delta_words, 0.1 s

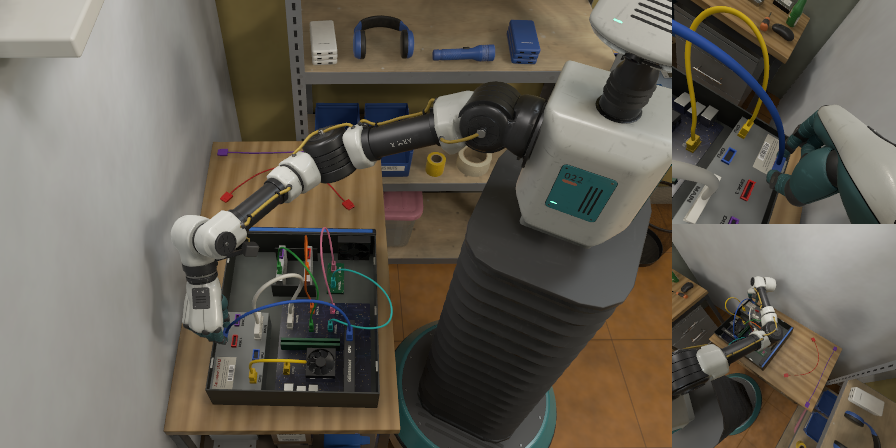R -228 1051 501, 11 99 0, -1 0 -100, 6, tips 17 31 124, 16 60 125, 6 45 62, -11 43 56, -22 42 51. Base. Camera 1215, 0 81 59, 100 0 0

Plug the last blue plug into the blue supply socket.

R right 27 down 7 near 8 tipright 7 close 6t501525490i505476489m500499501r500500500l501499501 B500500500
